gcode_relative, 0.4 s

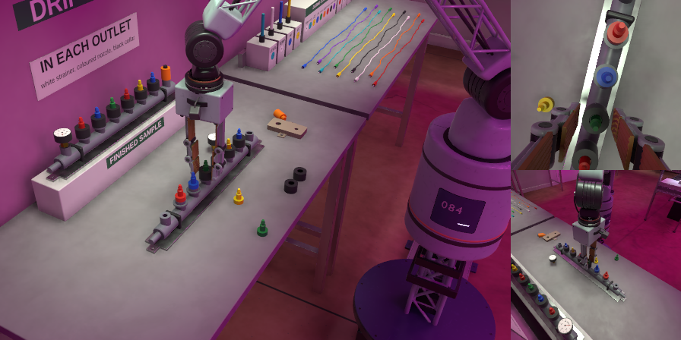R 466 -613 94, 0 0 -100, 11 -99 0, 48. Base. Camera 1437 -3 919, -73 -35 -59, -46 89 4

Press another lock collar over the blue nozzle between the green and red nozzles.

G91 G1 X-6.6 Y6.3 Z35.7 A0.0 B0.0 C0.0 S50.9
